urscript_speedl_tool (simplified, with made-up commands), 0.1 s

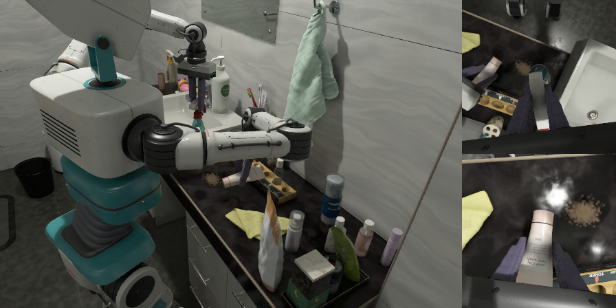R 56 712 992, -15 99 3, -29 -8 95, 49. L -107 480 1103, 0 100 -1, -88 0 48, 21. Base. Camera 778, 2 52 85, 100 -3 0

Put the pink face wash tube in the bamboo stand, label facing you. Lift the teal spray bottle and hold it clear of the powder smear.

right: speedl(in_tool([-0.046, 0.109, -0.046, -0.14, -0.71, -0.20]), a=5)
right: rq_move(174)
left: speedl(in_tool([-0.083, 0.140, -0.142, 0.00, 0.00, 0.00]), a=5)
left: rq_move(222)
set_base([0.000, 0.000, 0.00])
